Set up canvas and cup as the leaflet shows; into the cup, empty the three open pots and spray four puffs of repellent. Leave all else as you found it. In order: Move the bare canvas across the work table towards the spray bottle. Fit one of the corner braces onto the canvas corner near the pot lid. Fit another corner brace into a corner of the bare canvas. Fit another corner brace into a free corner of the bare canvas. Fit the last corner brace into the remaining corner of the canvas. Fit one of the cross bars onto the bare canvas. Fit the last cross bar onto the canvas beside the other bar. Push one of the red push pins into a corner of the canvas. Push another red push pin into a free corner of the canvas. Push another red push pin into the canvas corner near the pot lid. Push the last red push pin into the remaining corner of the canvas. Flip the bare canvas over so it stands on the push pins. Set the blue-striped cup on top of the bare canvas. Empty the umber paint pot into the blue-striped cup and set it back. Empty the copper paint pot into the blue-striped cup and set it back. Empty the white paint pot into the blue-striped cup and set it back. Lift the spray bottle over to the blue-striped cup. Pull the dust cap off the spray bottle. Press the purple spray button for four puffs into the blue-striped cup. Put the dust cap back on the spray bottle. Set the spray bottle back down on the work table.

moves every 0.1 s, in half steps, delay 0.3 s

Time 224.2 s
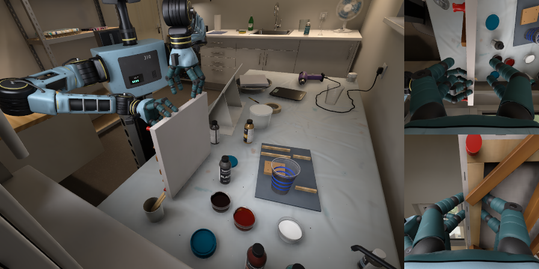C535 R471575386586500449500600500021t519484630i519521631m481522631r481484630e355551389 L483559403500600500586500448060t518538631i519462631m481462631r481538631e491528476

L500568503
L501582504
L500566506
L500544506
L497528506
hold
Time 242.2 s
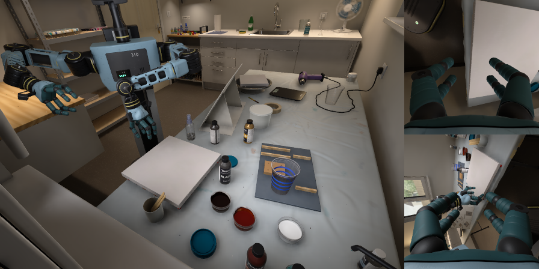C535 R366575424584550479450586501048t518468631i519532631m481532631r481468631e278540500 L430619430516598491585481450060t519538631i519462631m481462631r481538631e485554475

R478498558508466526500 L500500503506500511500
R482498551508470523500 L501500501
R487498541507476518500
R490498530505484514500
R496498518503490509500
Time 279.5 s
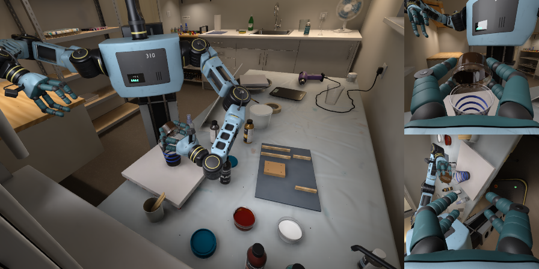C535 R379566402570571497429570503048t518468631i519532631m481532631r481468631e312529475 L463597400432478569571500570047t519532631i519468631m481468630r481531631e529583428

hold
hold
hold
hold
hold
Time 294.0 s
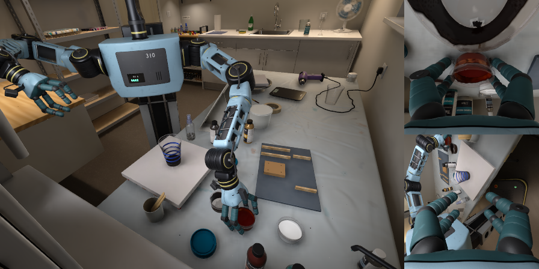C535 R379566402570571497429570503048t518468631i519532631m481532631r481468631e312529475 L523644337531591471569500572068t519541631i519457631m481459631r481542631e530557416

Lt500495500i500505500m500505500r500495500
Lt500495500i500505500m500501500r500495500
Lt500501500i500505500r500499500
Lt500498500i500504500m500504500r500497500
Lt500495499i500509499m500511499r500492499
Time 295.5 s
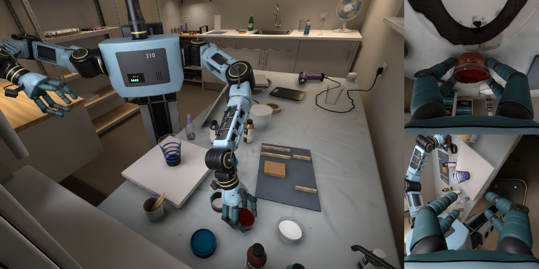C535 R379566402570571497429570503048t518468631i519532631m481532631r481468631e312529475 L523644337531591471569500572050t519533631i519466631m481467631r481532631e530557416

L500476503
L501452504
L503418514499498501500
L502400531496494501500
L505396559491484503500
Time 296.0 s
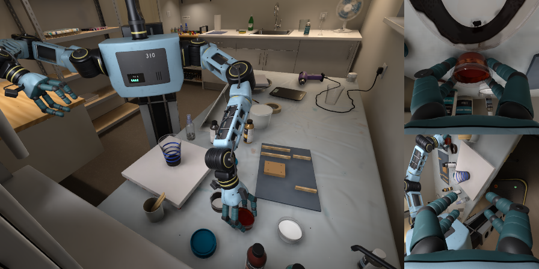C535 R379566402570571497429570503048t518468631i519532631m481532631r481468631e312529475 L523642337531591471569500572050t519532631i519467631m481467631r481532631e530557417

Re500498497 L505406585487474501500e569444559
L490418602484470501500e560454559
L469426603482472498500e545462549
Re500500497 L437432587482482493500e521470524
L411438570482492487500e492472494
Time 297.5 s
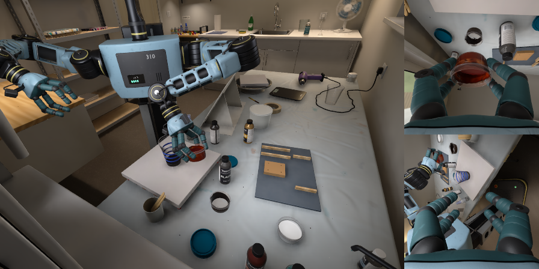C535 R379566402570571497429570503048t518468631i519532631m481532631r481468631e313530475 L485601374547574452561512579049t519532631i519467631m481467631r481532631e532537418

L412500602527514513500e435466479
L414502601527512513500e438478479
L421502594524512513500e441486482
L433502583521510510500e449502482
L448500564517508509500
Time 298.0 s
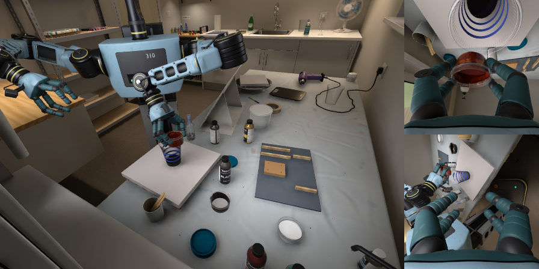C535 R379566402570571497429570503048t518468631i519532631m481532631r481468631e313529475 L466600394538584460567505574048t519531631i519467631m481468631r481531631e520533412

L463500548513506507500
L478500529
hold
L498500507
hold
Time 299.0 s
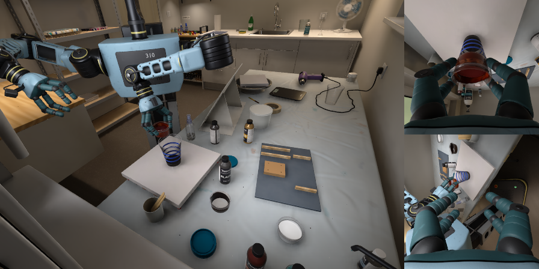C535 R379566402570571497429570503048t518468631i519532631m481532631r481468631e313528475 L453600409529591470571500570048t519531631i519467631m481468631r481531631e509532408

L503496503506500506500
L503494503511500511500
L503490503520500520500
L503486503527500527500
L503486503531500531500
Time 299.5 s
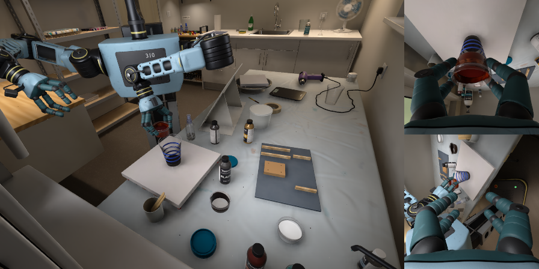C535 R379566402570571497429570503048t518468631i519532631m481532631r481468631e313528475 L453600409528591471571500570048t519531631i519467631m481468631r481531631e510532408

L504486501532500533500
L503488500532500533500
L504488499532500533500
L506490497534500534500
L507490496534500534500
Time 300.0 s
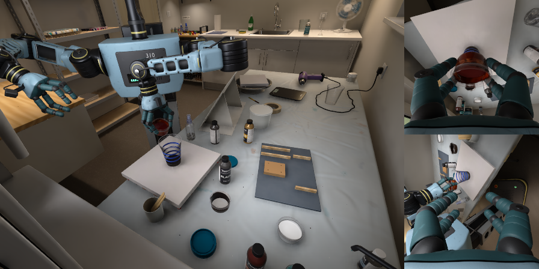C535 R379566402570571497429570503048t518468631i519532631m481532631r481468631e313528475 L453598410510599490571500570048t519531631i519467631m481468631r481531631e523536412

L507492496534500534500
L507494496532500533500
L507496496532500533500
L509496494532500533500
L510498496532500533500
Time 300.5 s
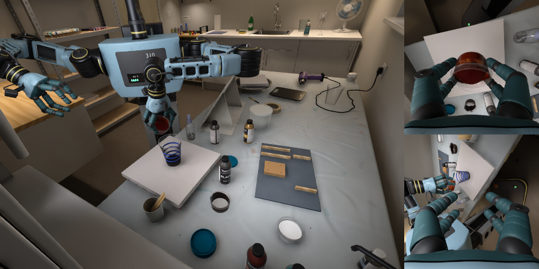C535 R379566402570571497429570503048t518468631i519532631m481532631r481468631e313528475 L454596410486598515571500570048t519531631i519467631m481468631r481531631e535544419

L510500493532500533500
L513502493532500533500
L511502492534500534500
L513502490534498534500
L513504490532500533500e506530511
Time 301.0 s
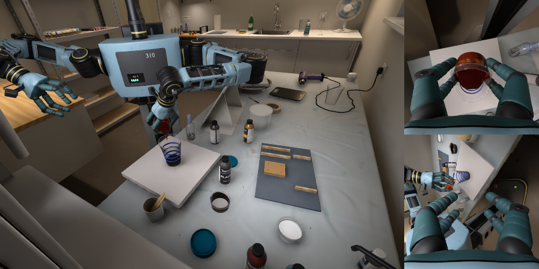C535 R379566402570571497429570503048t518468631i519532631m481532631r481468631e313528475 L455595409464586537572500570048t519531631i519467631m481468631r481531631e541551424

L513506490532500533500
L514508489532500533500
L514510489532500533500
L514510489532500533500
L514508489532500533500
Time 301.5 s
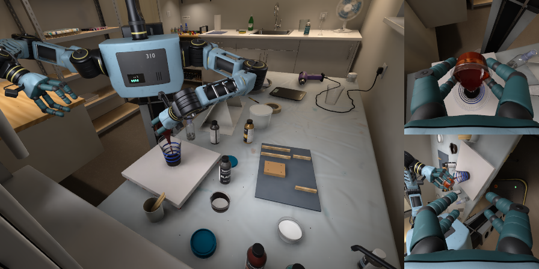C535 R379566402570571497429570503048t518468631i519532631m481532631r481468631e313529475 L457596407446564555571500570048t519531631i519467631m481468631r481531631e543558427

L514504489532500533500
L514502489532500533500
L514500489534500532500
L513502490535500533500
L513502490534500534500
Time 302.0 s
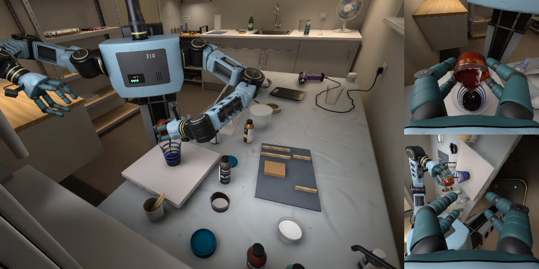C535 R379566402570571497429570503048t518468631i519532631m481532631r481468631e313529475 L459596404434535567571500570048t519531631i519467631m481468631r481531631e541567428

L513504490534500534500
L513504490532500533500
L510504493529500530500
L509504494525500526500
L506504497520500520500e470534504
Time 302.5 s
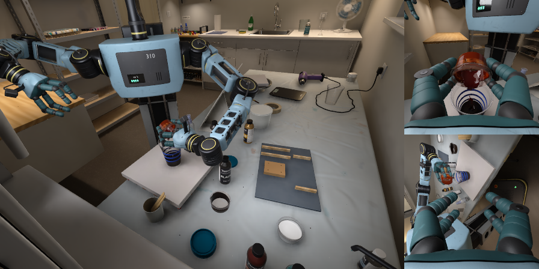C535 R379566402570571497429570503048t518468631i519532631m481532631r481468631e313529475 L462596401430501571571500570048t519531631i519467631m481468631r481531631e536575428

L506504497514500514500
hold
hold
hold
hold
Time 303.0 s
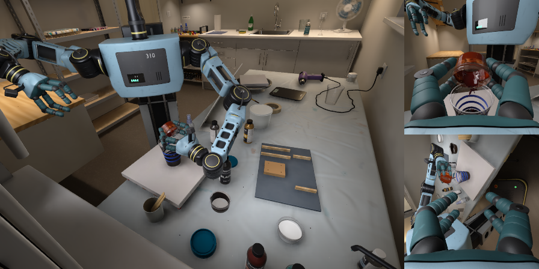C535 R379566402570571497429570503048t518468631i519532631m481532631r481468631e313529475 L463597400431479570571500570048t519531631i519467631m481468631r481531631e530582428

hold
hold
hold
hold
hold
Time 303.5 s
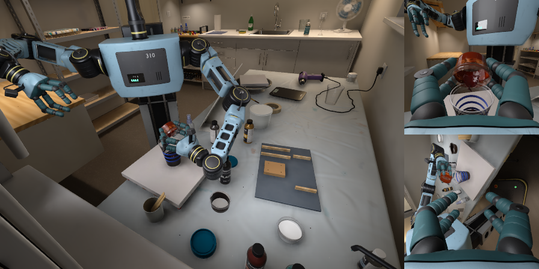C535 R379566402570571497429570503048t518468631i519532631m481532631r481468631e313529475 L463597400432478569571500570048t519531631i519467631m481468631r481531631e529583428

hold
hold
hold
hold
hold
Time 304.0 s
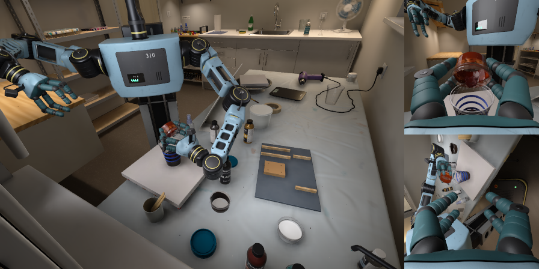C535 R379566402570571497429570503048t518468631i519532631m481532631r481468631e313529475 L463597400432478569571500570048t519531631i519467631m481468631r481531631e529583428

hold
hold
hold
hold
hold
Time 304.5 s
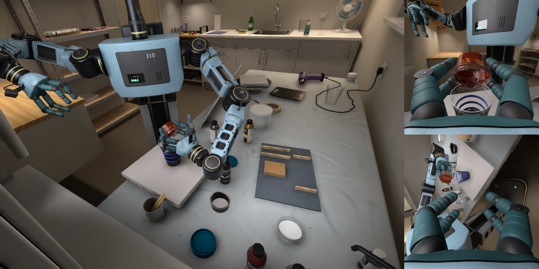C535 R379566402570571497429570503048t518468631i519532631m481532631r481468631e313529475 L463597400432478569571500570048t519531631i519467631m481468631r481531631e529583428

hold
hold
hold
hold
hold
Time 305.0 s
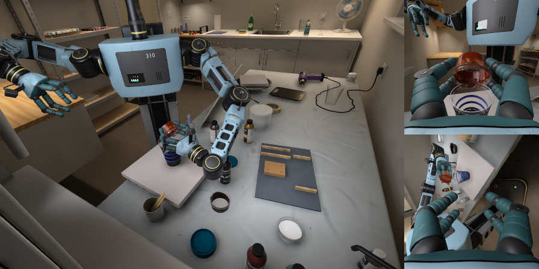C535 R379566402570571497429570503048t518468631i519532631m481532631r481468631e313529475 L463597400432478569571500570048t519531631i519467631m481468631r481531631e529583428

hold
hold
hold
hold
hold
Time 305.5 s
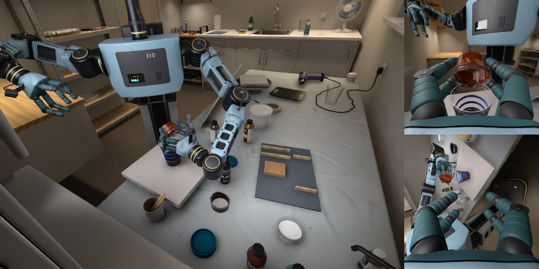C535 R379566402570571497429570503048t518468631i519532631m481532631r481468631e313529475 L463597400432478569571500570048t519531631i519467631m481468631r481531631e529583428

hold
hold
hold
hold
hold
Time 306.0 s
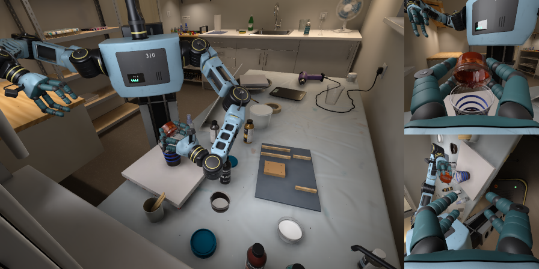C535 R379566402570571497429570503048t518468631i519532631m481532631r481468631e313529475 L463597400432478569571500570048t519531631i519467631m481468631r481531631e529583428

hold
hold
hold
hold
hold
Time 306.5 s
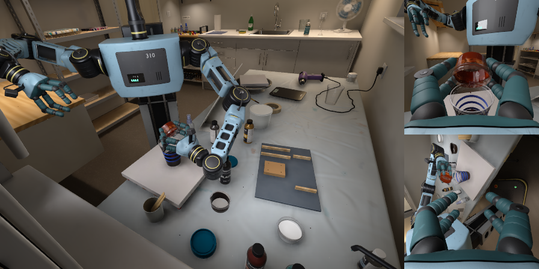C535 R379566402570571497429570503048t518468631i519532631m481532631r481468631e313529475 L463597400432478569571500570048t519531631i519467631m481468631r481531631e529583428

hold
hold
hold
hold
hold
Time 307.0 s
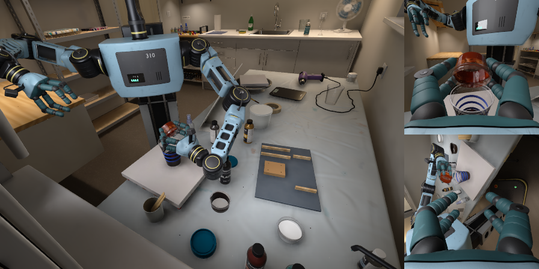C535 R379566402570571497429570503048t518468631i519532631m481532631r481468631e313529475 L463597400432478569571500570048t519531631i519467631m481468631r481531631e529583428

hold
hold
hold
hold
hold
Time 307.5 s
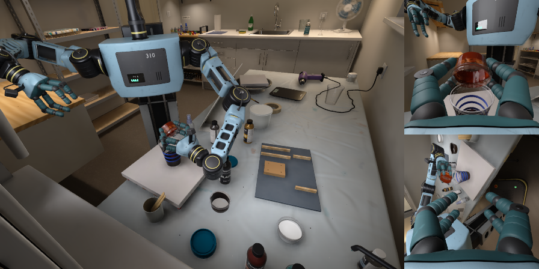C535 R379566402570571497429570503048t518468631i519532631m481532631r481468631e313529475 L463597400432478569571500570048t519531631i519467631m481468631r481531631e529583428

hold
hold
hold
hold
hold
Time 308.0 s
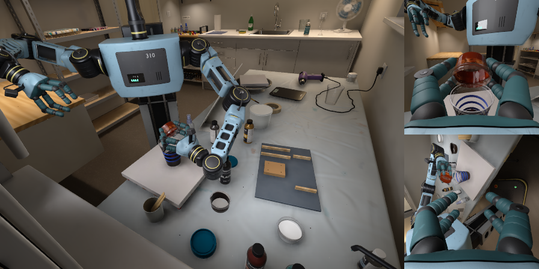C535 R379566402570571497429570503048t518468631i519532631m481532631r481468631e313529475 L463597400432478569571500570048t519531631i519467631m481468631r481531631e529583428

hold
L500498506496500496500
L498496507489500489500
L494494508480500480500
L493492510473500473500
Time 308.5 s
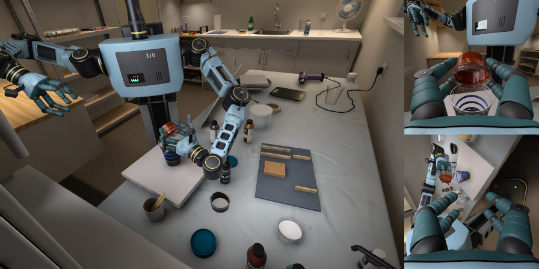C535 R379566402570571497429570503048t518468631i519532631m481532631r481468631e313529475 L463597400432478569571500570048t519531631i519467631m481468631r481531631e529583428

L490494513469500469500
L491494514466500468500
L490496515465500467500
L489496514465500467500
L489496514466500466500
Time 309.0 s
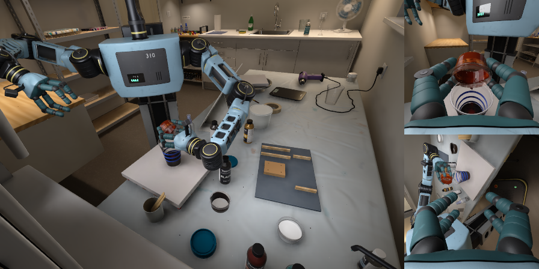C535 R379566402570571497429570503048t518468631i519532631m481532631r481468631e313529475 L462596401430500571571500570048t519531631i519467631m481468631r481531631e534579428

L487496515468500467500
L487496515468500467500
L487494515466500468500
L490492515466500468500
L490490515466500468500
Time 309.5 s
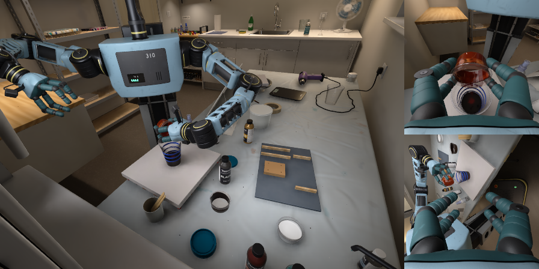C535 R379566402570571497429570503048t518468631i519532631m481532631r481468631e313529475 L459597404434534567571500570048t519531631i519467631m481468631r481531631e539571429

L489490514466500466500
L489490514466500466500
L489492514468500467500
L489492514466500468500
L489494514466500468500e495460483
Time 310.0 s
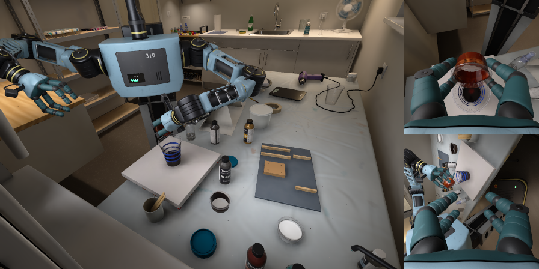C535 R379566402570571497429570503048t518468631i519532631m481532631r481468631e313529475 L457596407446563555571500570048t519531631i519467631m481468631r481531631e542564429

L490496513466500468500
L493498513468500467500
L493498510468500467500
L493500510468500467500
L494502508465500467500
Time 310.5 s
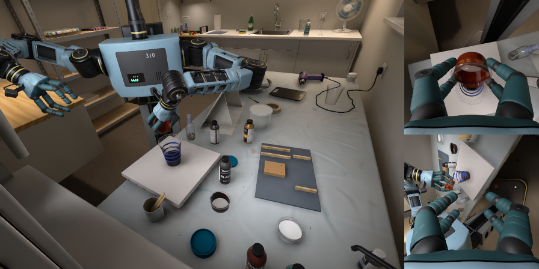C535 R379566402570571497429570503048t518468631i519532631m481532631r481468631e313529475 L455595409463585537572500570048t519531631i519467631m481468631r481531631e542557425

L496504510465500467500
L496504510465500467500
L497504508468500467500
L497506506468500467500
L497508506468500467500
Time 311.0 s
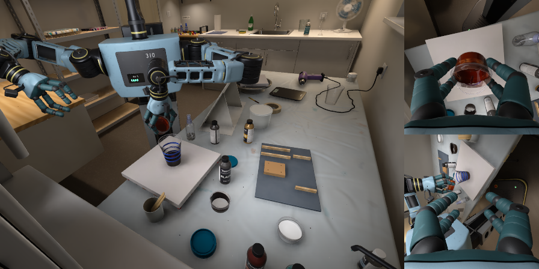C535 R379566402570571497429570503048t518468631i519532631m481532631r481468631e313528475 L454596410485598515571500570048t519531631i519467631m481468631r481531631e537550420

L497508506466500468500
L499504504465500467500
L500500503465500467500e430460471
L501494504466500466500e425446475
L503490500469500469500e425436484
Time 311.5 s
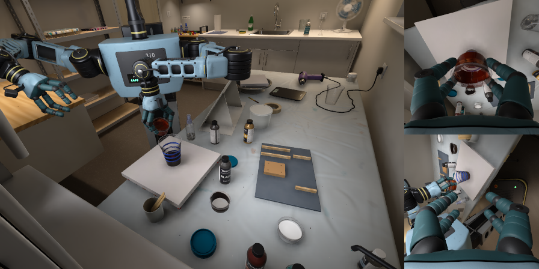C535 R379566402570571497429570503048t518468631i519532631m481532631r481468631e313528475 L453598410509599491571500570048t519531631i519467631m481468631r481531631e526544413

L509488483480496480500e462448495
L516484459493492496500
L525480425506488511500
L535474399511484520500
L541472382512482521500
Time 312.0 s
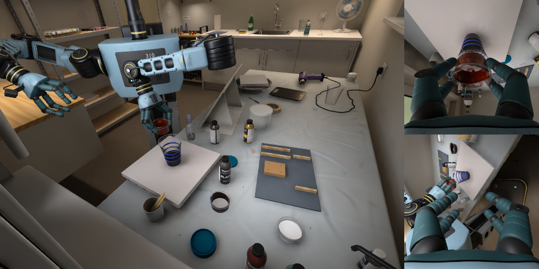C535 R378566402570571497429570503048t518468631i519532631m481532631r481468631e313529475 L454596408529591471571500571048t519531631i519467631m481468631r481531631e512533409

L545474378512482521500
L555488385510484519500
L568506395508486514500e541518519
L582530409504490507500e544520522
L593550423500492503500e538534519
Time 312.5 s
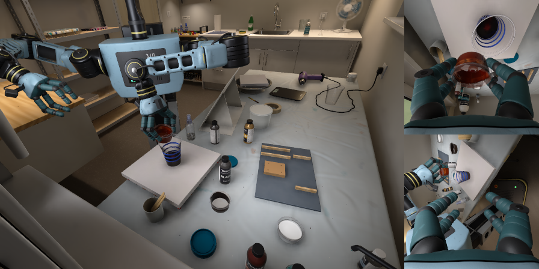C535 R379566402570571497429570503048t518468631i519532631m481532631r481468631e313529475 L461592387520596482562502579048t519531631i519467631m481468631r481531631e523534413

L597562433499494499500
L601566438
L600566439497496497500
L600566439497496497500
L600566439
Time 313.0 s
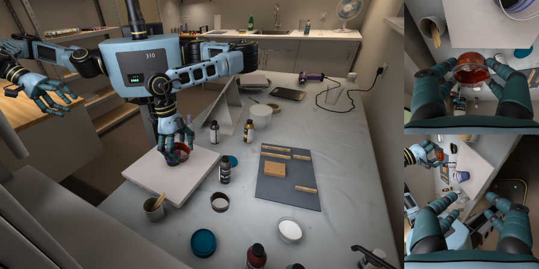C535 R379566402570571497429570503048t518468631i519532631m481532631r481468631e313529475 L477599368516598487556502583048t519531631i519468631m481468631r481531631e532539417

L600566439497500494500
L597568439493508490500
L597568439490514484500
L596568438487520481500e497522500
L594568439486522480500e493520496
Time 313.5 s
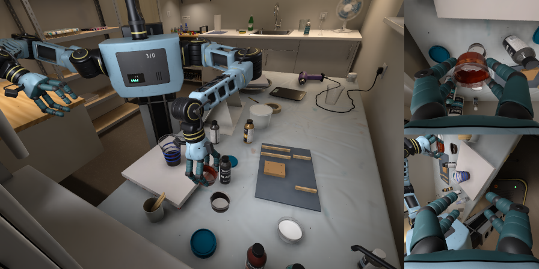C535 R379566402570571497429570503048t518468631i519532631m481532631r481468631e313529475 L500614354519597486555501584048t519531631i519468631m481468631r481531631e537547420

L591574442485524481500e490528493
L583580447485522481500
L560588464489516486500
L534590481
L513574493
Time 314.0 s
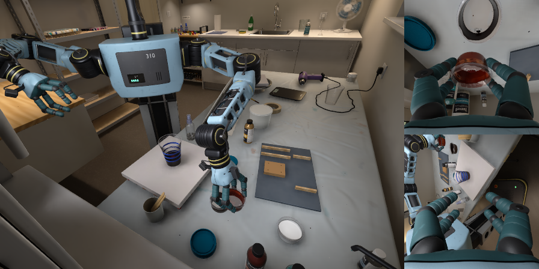C535 R379566402570571497429570503048t518468631i519532631m481532631r481468631e313529475 L517627341528593476565500576048t519531631i519468631m481468631r481531631e536551419

L501550499
L499526501
L497514503
L500506503
hold
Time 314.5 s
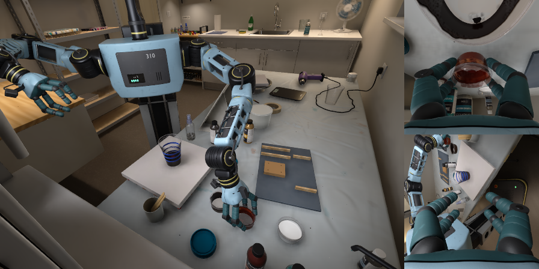C535 R379566402570571497429570503048t518468631i519532631m481532631r481468631e313529475 L523642337531591471569500572048t519531631i519468631m481468631r481531631e532560418

hold
hold
hold
hold
hold
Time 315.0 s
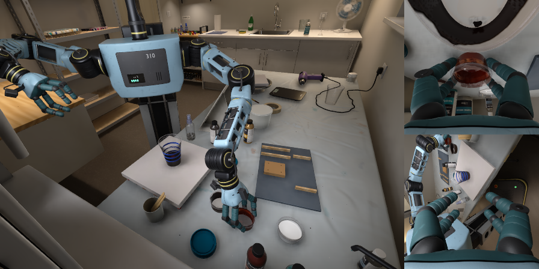C535 R379566402570571497429570503048t518468631i519532631m481532631r481468631e313529475 L523644337531590471569500572048t519531631i519468631m481468631r481531631e531561418

hold
hold
Lt500494499i500508499m500509499r500493499
Lt500498500i500503500m500503500r500497500
Lt500501500i500499500m500499500r500501500
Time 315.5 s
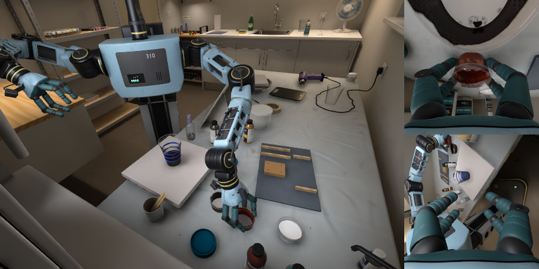C535 R379566402570571497429570503048t518468631i519532631m481532631r481468631e313529475 L523644337531590471569500572048t519531631i519468631m481468631r481531631e531561418

Lt500503500i500497500m500497500r500503500
Lt500505500i500495500m500495500r500505500
Lt500515500i500486500m500486500r500515500
Lt500513500i500488500m500488500
Lt500509500i500492500m500492500r500510500
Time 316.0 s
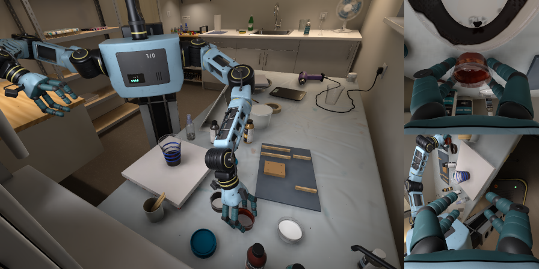C535 R379566402570571497429570503048t518468631i519532631m481532631r481468631e313529475 L523644337531590471569500572052t519534631i519465631m481465631r481533631e531561418

Lt500502500
Lr500501500
hold
hold
hold
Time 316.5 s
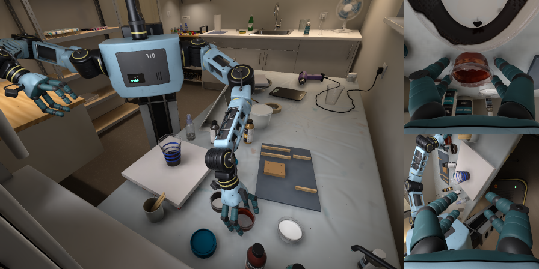C535 R379566402570571497429570503048t518468631i519532631m481532631r481468631e313529475 L523644337531590471569500572076t519546631i519454632m481454631r481546631e531561418

hold
hold
hold
L500496503
L500478503
